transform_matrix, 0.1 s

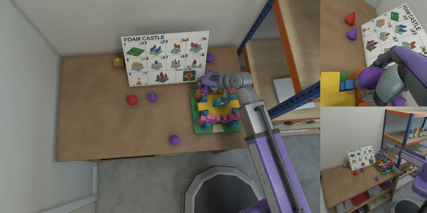R 696 -47 988, 0 -2 -100, 84 55 -1, 45, tips 15 16 122, 23 76 123, 7 75 123, -8 28 65, -16 31 57. Base. Camera 438 316 2004, 25 -12 -96, -43 -90 0
matrix: -0.549 0.836 0.002 0.696 0.836 0.549 -0.021 -0.047 -0.019 -0.010 -1.000 0.988; gripper: 0.045; thumb: 0.015 0.016 0.122; index: 0.023 0.076 0.123; middle: 0.007 0.075 0.123; ring: -0.008 0.028 0.065; little: -0.016 0.031 0.057
base: 0.000 0.000 0.000

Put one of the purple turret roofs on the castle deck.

matrix: -0.549 0.836 0.002 0.696 0.836 0.549 -0.021 -0.047 -0.019 -0.010 -1.000 0.985; gripper: 0.030; thumb: 0.015 0.026 0.120; index: 0.023 0.069 0.122; middle: 0.006 0.068 0.121; ring: -0.008 0.028 0.063; little: -0.016 0.031 0.058
